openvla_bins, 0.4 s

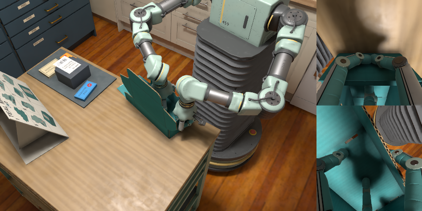R 27 -25 1326, 12 44 89, 93 26 -25, 79, tips 0 -54 146, 38 18 147, -43 16 145. L 104 82 1228, -2 61 79, -32 75 -58, 4, tips 0 9 143, 5 1 140, -13 -7 142. Base. Camera 1031, -1 -64 -77

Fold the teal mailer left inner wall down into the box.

128 128 128 128 128 128 115 128 128 128 128 128 128 128 128 128 129 128 124 128 128 128 34 128 125 127 125 130 126 133 131 124 128 128 128
